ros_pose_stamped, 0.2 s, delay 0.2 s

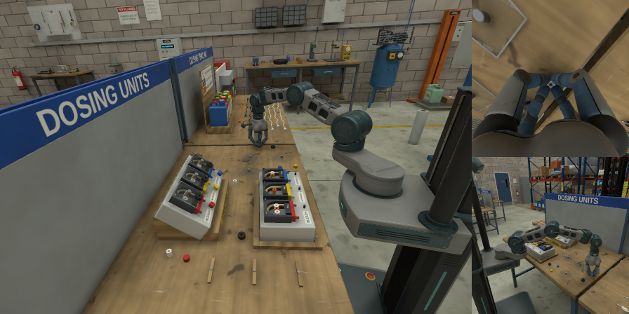R 581 -447 26, 0 0 -100, -5 -100 0, 11, tips 0 -14 157, 16 0 158, 0 15 157, -14 0 158. Base. Camera 318 803 612, 27 -84 -46, -96 -28 -5
pose: {position: {x: 0.5810, y: -0.4475, z: 0.0264}, orientation: {x: 1.000, y: -0.026, z: -0.002, w: 0.001}}
gripper: {position: 0.0106}
thumb: {thumb_x: 0.0000, thumb_y: -0.0144, thumb_z: 0.1573}
index: {index_x: 0.0158, index_y: 0.0000, index_z: 0.1579}
middle: {middle_x: 0.0000, middle_y: 0.0152, middle_z: 0.1571}
ring: {ring_x: -0.0136, ring_y: 0.0000, ring_z: 0.1582}
base: {forward: 0.0000, left: 0.0000, turn_left: 0.000}

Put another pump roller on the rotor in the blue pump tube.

pose: {position: {x: 0.5709, y: -0.4176, z: 0.0517}, orientation: {x: 1.000, y: 0.009, z: -0.001, w: 0.001}}
gripper: {position: 0.0000}
thumb: {thumb_x: 0.0000, thumb_y: -0.0064, thumb_z: 0.1532}
index: {index_x: 0.0019, index_y: 0.0000, index_z: 0.1512}
middle: {middle_x: 0.0000, middle_y: 0.0042, middle_z: 0.1513}
ring: {ring_x: 0.0006, ring_y: 0.0000, ring_z: 0.1507}
base: {forward: 0.0001, left: 0.0000, turn_left: 0.000}
